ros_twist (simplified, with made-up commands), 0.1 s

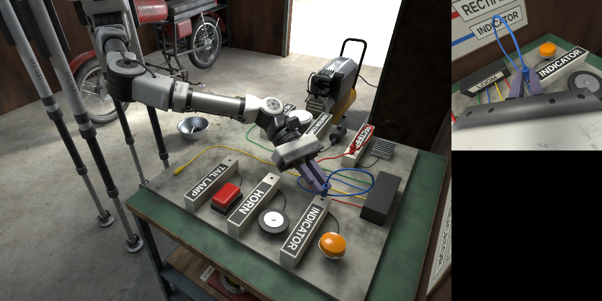R 1030 -95 90, 84 -38 -39, -41 -91 0, 12. Base. Camera 1157 -576 558, -50 61 -61, 80 60 -6

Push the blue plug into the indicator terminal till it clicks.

twist: {linear: {x: -0.001, y: 0.002, z: -0.032}, angular: {x: 0.00, y: 0.00, z: 0.00}}
gripper: {position: 0.000}
cmd_vel: {linear: {x: 0.000, y: 0.000}, angular: {z: 0.00}}
